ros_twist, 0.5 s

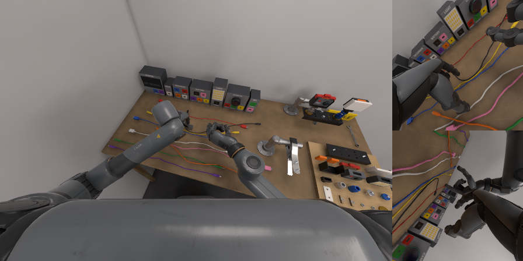R 445 -100 960, 98 -12 -18, 13 99 2, 29, tips 25 14 124, 27 84 125, 6 35 77, -12 33 68. L 469 65 890, -13 4 -99, -95 29 13, 52, tips 17 0 123, 28 -93 127, 6 -44 75, -13 -40 66. Base. Head 0 58. Camera 119 0 1439, 53 0 -85, 0 -100 0

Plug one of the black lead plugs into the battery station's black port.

right_twist: {linear: {x: 0.000, y: 0.000, z: 0.000}, angular: {x: 0.00, y: 0.00, z: 0.00}}
right_gripper: {position: 0.029}
right_thumb: {thumb_x: 0.000, thumb_y: 0.000, thumb_z: 0.000}
right_index: {index_x: 0.000, index_y: 0.000, index_z: 0.000}
right_middle: {middle_x: 0.000, middle_y: 0.000, middle_z: 0.000}
right_ring: {ring_x: 0.000, ring_y: 0.000, ring_z: 0.000}
left_twist: {linear: {x: 0.130, y: -0.005, z: 0.009}, angular: {x: -0.11, y: -0.07, z: -0.69}}
left_gripper: {position: 0.022}
left_thumb: {thumb_x: 0.001, thumb_y: -0.036, thumb_z: -0.025}
left_index: {index_x: -0.002, index_y: 0.031, index_z: -0.032}
left_middle: {middle_x: 0.000, middle_y: 0.000, middle_z: 0.000}
left_ring: {ring_x: 0.000, ring_y: 0.000, ring_z: 0.000}
cmd_vel: {linear: {x: 0.000, y: 0.000}, angular: {z: 0.000}}
head: {pan: 0.00, tilt: 0.00}
